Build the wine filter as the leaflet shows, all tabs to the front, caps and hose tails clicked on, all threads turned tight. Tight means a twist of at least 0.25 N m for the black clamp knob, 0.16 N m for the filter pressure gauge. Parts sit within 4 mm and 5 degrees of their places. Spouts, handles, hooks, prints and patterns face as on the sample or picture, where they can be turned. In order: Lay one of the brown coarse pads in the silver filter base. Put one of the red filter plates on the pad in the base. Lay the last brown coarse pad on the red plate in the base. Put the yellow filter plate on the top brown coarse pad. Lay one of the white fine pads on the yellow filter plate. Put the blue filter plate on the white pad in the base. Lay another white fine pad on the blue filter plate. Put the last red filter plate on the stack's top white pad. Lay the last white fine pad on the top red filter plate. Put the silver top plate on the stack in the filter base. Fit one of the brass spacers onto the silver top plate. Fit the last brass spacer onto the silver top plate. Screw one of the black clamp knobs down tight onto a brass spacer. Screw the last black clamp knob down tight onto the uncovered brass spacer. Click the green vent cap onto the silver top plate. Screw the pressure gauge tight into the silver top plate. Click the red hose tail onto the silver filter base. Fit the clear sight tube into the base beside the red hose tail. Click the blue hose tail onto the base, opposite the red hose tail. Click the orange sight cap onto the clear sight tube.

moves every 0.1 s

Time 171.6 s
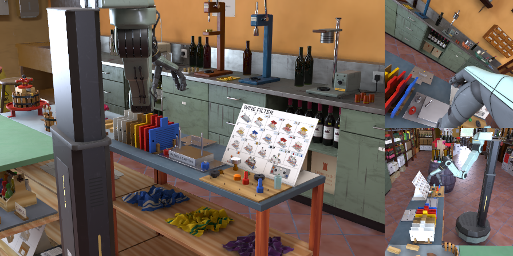C516 R467605810500600500586500551115t519487648i527625649m505626650r484626645e446600722

hold
hold
Ri501500500m501500500r500488501
Ri502500500m502500500r500451492
Ri503500500m502500500r502430465
Rm502500500r503441438
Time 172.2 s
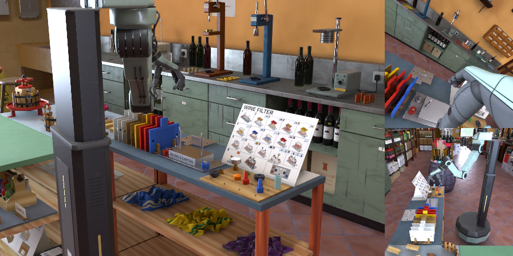C516 R467605810500600500586500551115t519487648i530625649m507626650r484562623e446600722

Rr503473445
hold
Rr500500491
hold
B500500499
B500500496
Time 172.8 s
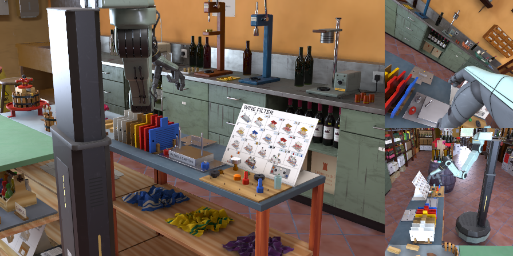C516 R467605810500600500586500551115t519487647i530625649m508626650r487548580e446600722

B500500491
B500500486
B500500482
B500500478
R501500500 B500500473
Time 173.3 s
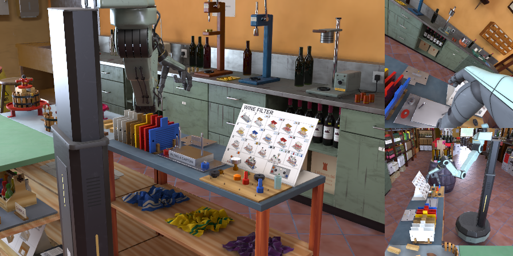C516 R477605807500600500589500546115t519487647i530625649m508626650r487548580e451600721

B500500469
B500500466
R501500499 B500500462
B500500458
B500500455
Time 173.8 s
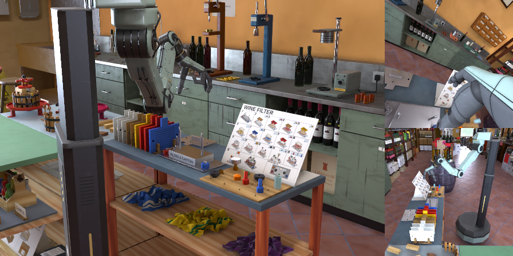C516 R501606800500600500594500533115t519487647i530625649m508626650r487548580e463601718

B500500452
B500500449
B500500446
B500500443
R501499499 B500500440
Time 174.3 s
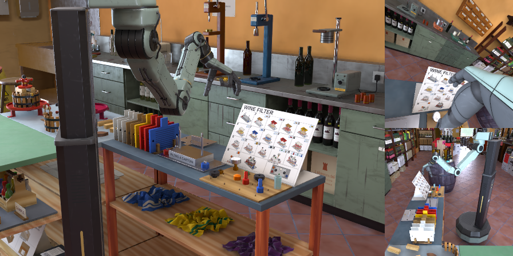C516 R529606785500600500599500516115t519487647i530625649m508626650r487548580e479601710

B500500438
B500500436
B500500434
B500500433
B500500432
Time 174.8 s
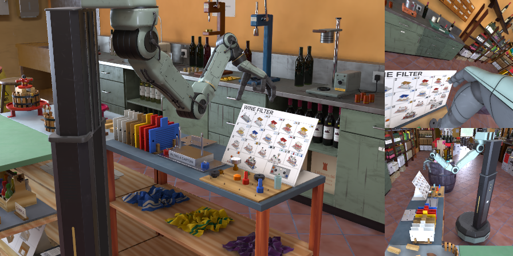C516 R566605753500600500599500489115t519487647i530625649m508626650r487548580e497600696

B500500431
B500500430
B500500429
B500500429
B500500430
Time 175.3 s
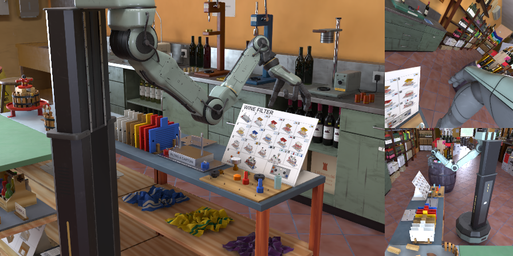C516 R593605713500600500593500463115t519487647i530625649m508626650r487548580e511600677

B500500430
B500500431
B500500432
B500500433
B500500434
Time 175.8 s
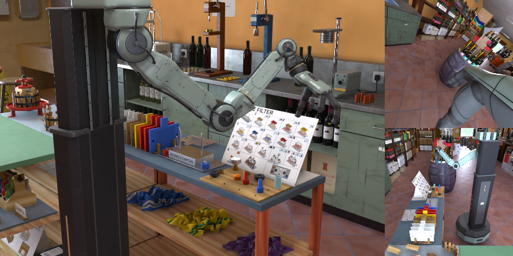C516 R608605668500600500580500440115t519487647i530625649m508626650r487548580e519600654

B500500436
B500500438
B500500441
B500500443
B500500446
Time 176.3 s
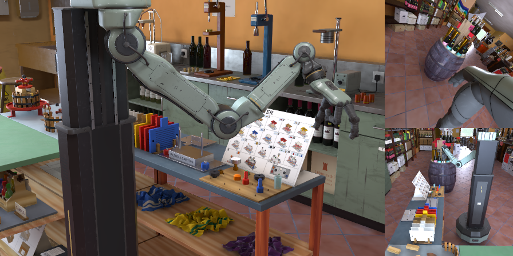C516 R611605626500600500563500423115t519487647i530625649m508626650r487548580e522600634

B500500449
R500500501 B500500452
B500500455
B500500459
B500500462
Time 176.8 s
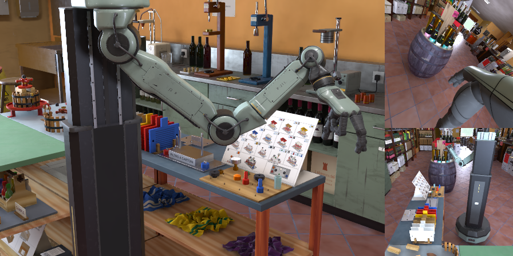C516 R607605597500600500550500413115t519487647i530625649m508626650r487548580e520600618

B500500466
B500500470
B500500474
R500500501 B500500478
B500500483
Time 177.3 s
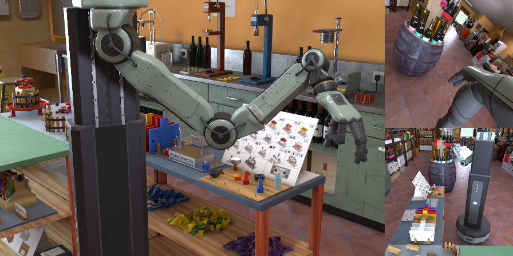C516 R601605575500600500538500408115t519487647i530625649m508626650r487548580e518600608

R500500501 B500500487
B500500491
hold
B497500499
B490500500
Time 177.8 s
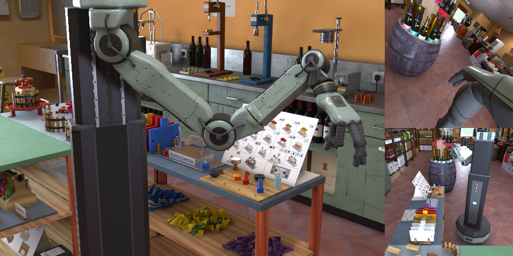C516 R600606570500600500536500407115t519487647i530625649m508626650r487548580e517600606

B479500500
R499498503 B469500500
B461500501
B454500501
B447500500
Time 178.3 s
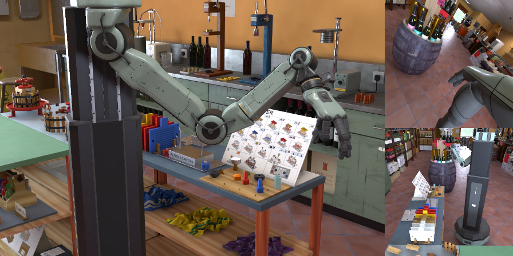C516 R593605588500600500536500407115t519487647i530625649m508626650r487548580e511600623

B443500500
B442500500
B443500500
B444500500
B447500500
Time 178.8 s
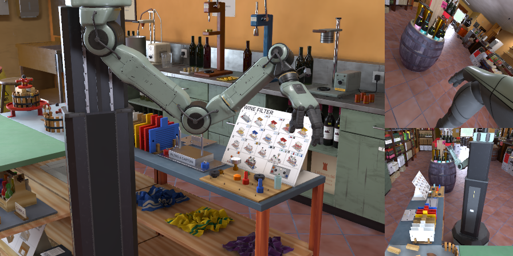C516 R582605617500600500536500407115t519487647i530625649m508626650r487548580e499600652

B453500500
B461500500
B469500500
B478500500
B489500500
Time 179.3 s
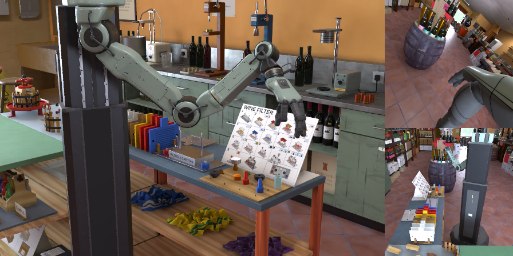C516 R575605636500600500536500407115t519487647i530625649m508626650r487548580e492600671

B497500502
B500500506
B500500512
B500500518
B500500524
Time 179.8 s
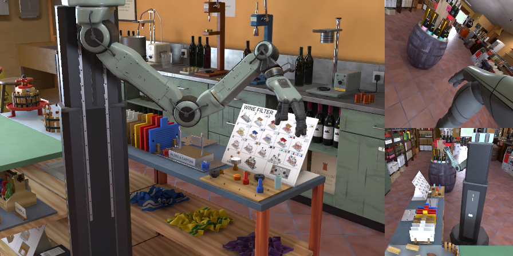C516 R576605642500600500539500408115t519487647i530625649m508626650r487548580e493600675

R500500502 B500500529
B500500534
R500500500 B500500539
B500500545
B500500549
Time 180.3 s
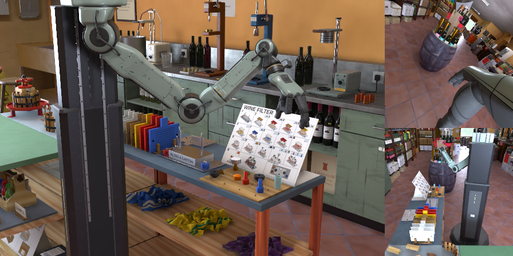C516 R583605666500600500551500414115t519487647i530625649m508626650r487548580e495600687

B500500553
B500500556
R500500500 B500500560
B500500563
B500500565
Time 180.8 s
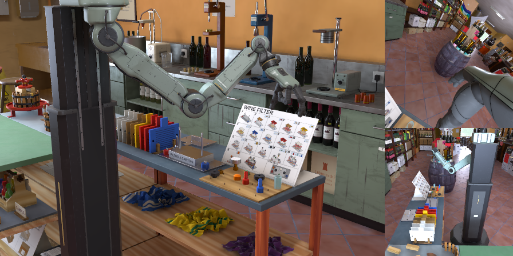C516 R586605706500600500569500428115t519487647i530625649m508626650r487548580e496600707

B500500566
B500500568
R499500500 B500500569
B500500569
B500500568
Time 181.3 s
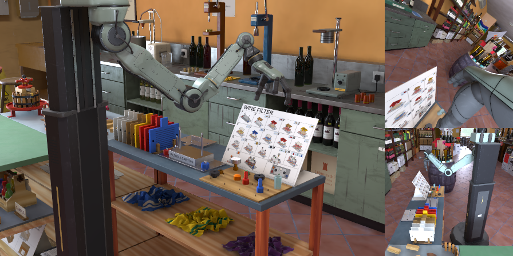C516 R580606748500600500584500446115t519487647i530625649m508626650r487548580e491600730

B500500567
B500500566
B500500564
B500500561
B500500558
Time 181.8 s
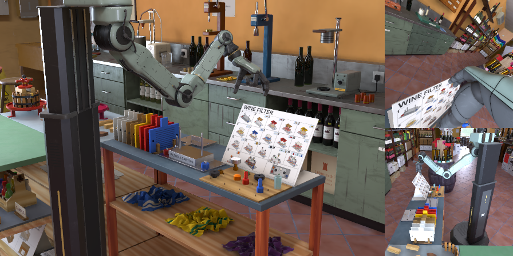C516 R560606793500600500596500471115t519487647i530625649m508626650r487548580e481600750

B500500555
B500500552
B500500547
R501499499 B500500543
B500500538
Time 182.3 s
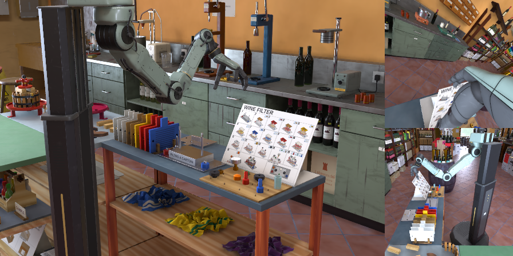C516 R540605821500600500599500490115t519487647i530625649m508626650r487548580e471600763

B500500533
B500500527
B500500521
B500500515
R501500499 B500500509
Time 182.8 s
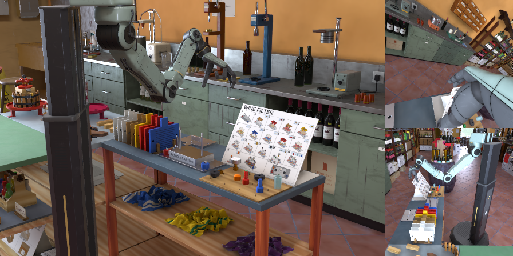C516 R527605833500600500600500499115t519487647i530625649m508626650r487548580e464600769

hold
R501500499
hold
hold
hold
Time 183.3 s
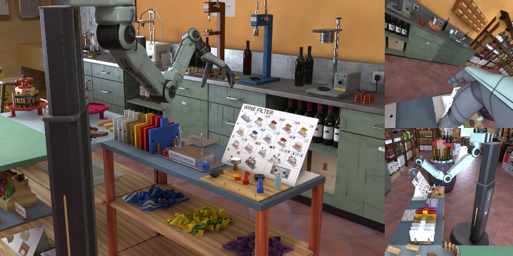C516 R527605833500600500600500500115t519487647i530625649m508626650r487548580e464600769

R495501502500497500500t500503501i500494501m500497500
R488503505500492500500t500507501i500491501m500493500
R478506509501486500500t500510501i500489500m500490500
R470508513502481499500t500510500i500490500m500489500
R464510516502476499500t500510500i500490500m500489500
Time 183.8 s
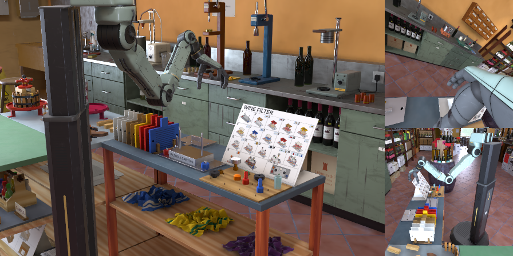C516 R518608837501600501598499520097t520497649i530612650m508615650r487548580e460605766

R461511517502474500500t500510500i500490500m500489500
R460511518502474500500t500511500i500489500m500490500
R460511518502473500500t500511500i500489500m500490500
R459511519502473500500t500511500i500489500m500489500
R459511518502473500500t500510500i500489500m500489500
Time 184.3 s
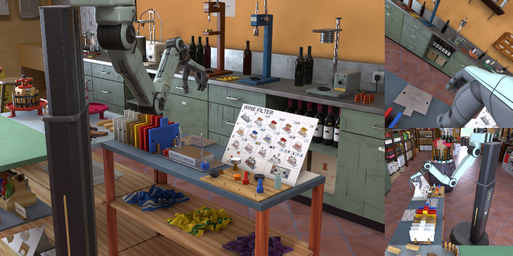C516 R497614848501600504576497565064t520514649i530595650m508598650r487548580e452613761

R459511518502473500500t500510500i500489500m500489500
R460511518502473500500t500509500i500489500m500489500
R460511519502473500500t500509500i500489500m500489500
R460512519502473500500t500510500i500489500m500489500
R460512518502473500500t500510500i500494500m500489500
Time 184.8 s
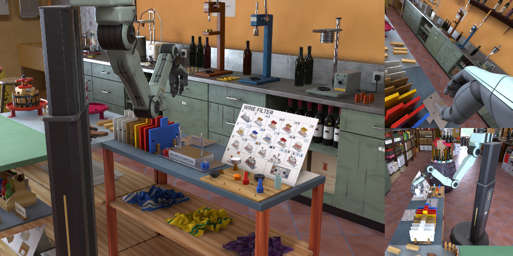C516 R474620859499600507534494594032t520528649i530577650m508581650r487548580e447616759

R459511518502473501500t500511500i500494500m500495500
R460511519502473501500t500504500m500495500
R460511519503473500500t500504500
R460511519502473500500t500503499i500498499m500498499
R460511518502473500500t501513496i499494497m500494497r500501498
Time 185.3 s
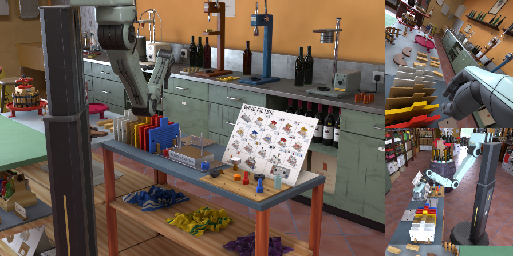C516 R452626869496600509483491598015t520538649i530571650m508572650r487548580e444613763

R462510518502474500500t500502500i500501500m500499500r500501500
R464510517502476501500t500504499i500499500m500498500r500500499
R468508515502478501500t501510497i500495499m500495498r500500497
R472508513502481500500t500497501i501502501m500502501r500499501
R477512511501484500500t499494502
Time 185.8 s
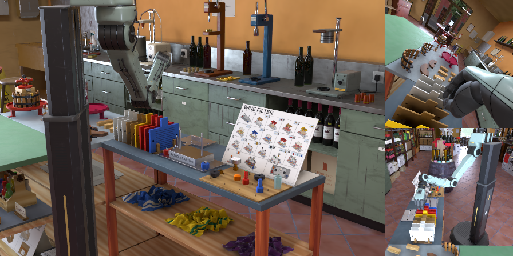C516 R433632878493599509443488581000t521549646i530566649m508567648r487549577e442606772

R481517509501487500500
R489517505501493500500
R497514501
R501507500
hold
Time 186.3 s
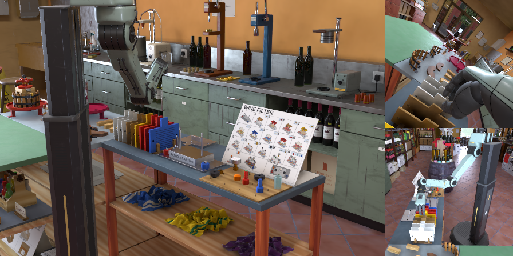C516 R428639881492599509433488574012t519541649i531572650m508572650r487548580e441604774

hold
hold
hold
hold
hold
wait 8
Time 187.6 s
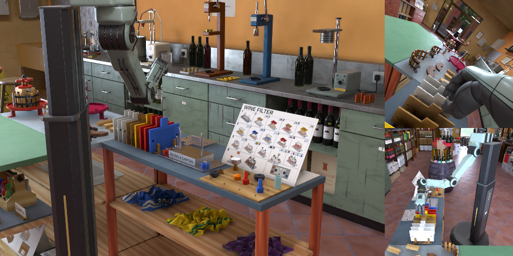C516 R428639881492599509433488574012t519541649i531572650m508572650r487548580e441604774

R499505499
R499511499
R499518499
R499521499
R499521498
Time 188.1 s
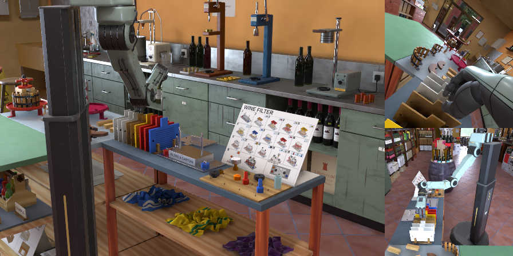C516 R427647880492599509433488574012t519541649i531572650m508572650r487548580e441605773

R500517499
R500514500
R500511500
R500506500
hold
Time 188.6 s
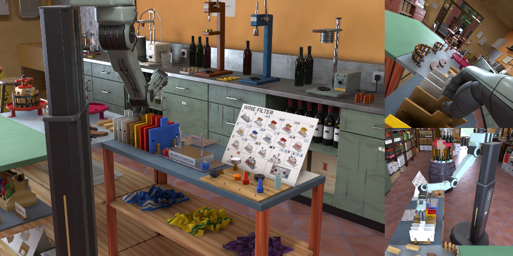C516 R427653881492599509433488574012t519541649i531572650m508572650r487548580e441606772

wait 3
Rt500504500i500495500m500496500
Rt500505500i500494500m500495500
Rt500505500i500493500m500494500
Rt500505500i499494499m500494499
Rt500502500i499497499m500495499
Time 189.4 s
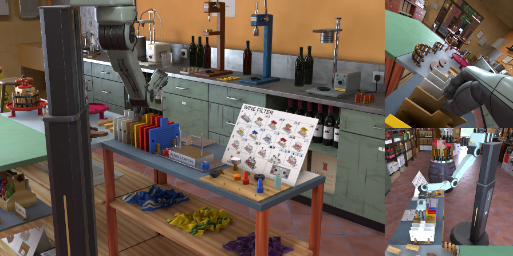C516 R427653880492599509433488574002t519545649i531565651m508566650r487548580e440606772

Rt501505498i499496499m500498499r500501499
Rt501512496i499495498m500497498r500500497
Rt502516494i498492497m499495497r500500496
R500497500m499494497
R500491499t502515495i498491497m499493497r500500496
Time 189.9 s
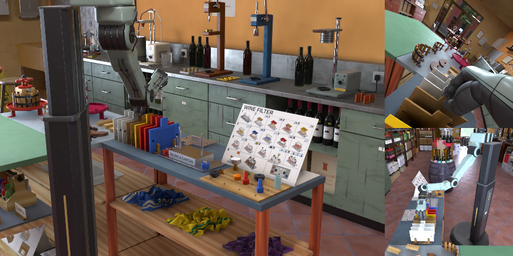C516 R427653880492599509433488574000t519547648i531564650m508565650r487548576e440606772

R500482500
R500474500r500500497
R499467500499499499500r500501497
R496462501499497497500
R492456502498494494500i498492497m500494497r500501497
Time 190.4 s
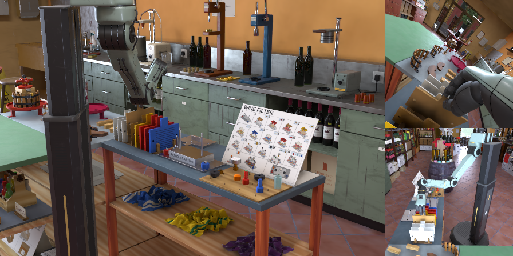C516 R427640880493599509433489573000t519546648i531564650m507565650r487549571e440603774

R487450502496491489500
R486446501496488485500r500501498
R489446500497486482500
R496453497499485480500r500502499
R505464492501484478500
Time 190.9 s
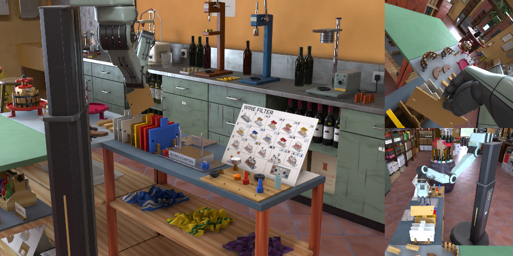C516 R423611881521598506418515555000t519546648i531564650m508565650r486551568e433587788

R515480487502485477500
R524494483503486477500
R530507478503487477500
R536518472503488476500
R538525467502489477500
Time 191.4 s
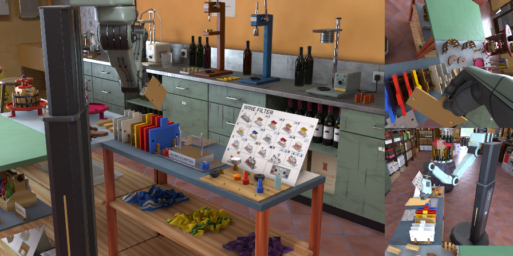C516 R438608871557579521420548535000t519546648i531564650m508565650r486552568e429595782

R537527462500490478500
R534526459499491479500
R531524456498491480500
R528522452496491481500
R524521449494491482500
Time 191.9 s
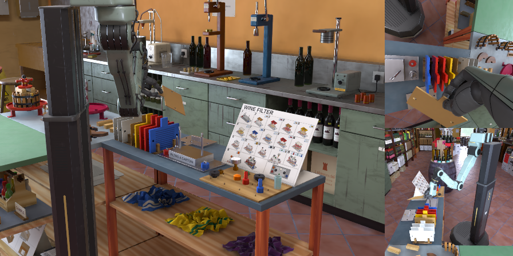C516 R456620848577555533438576520000t519546648i531564650m508565650r486552568e429617760

R521519447494490483500
R518518445494490483500
R517517446494490483500
R515517450495490485500
R513518454497490486500
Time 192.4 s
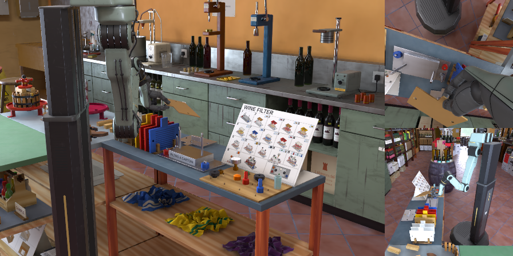C516 R466628820583535545461592502000t519546648i531564650m508565650r486552568e428632731

R513519458498491487500
R512520462499491488500
R512521464500492489500
R513522465501492489500
R514523467501492489500
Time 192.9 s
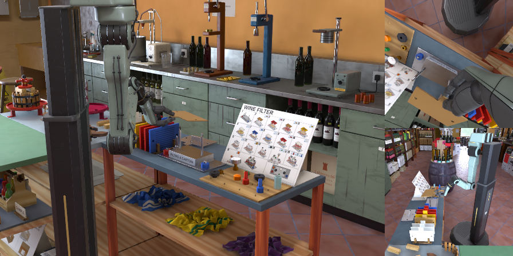C516 R472638800579517558482598496000t519546648i531564650m508565650r486552568e427636695

R514524470502493490500
R512522475502494491500
R509517482502495493500
R505512489501497496500
R502506495
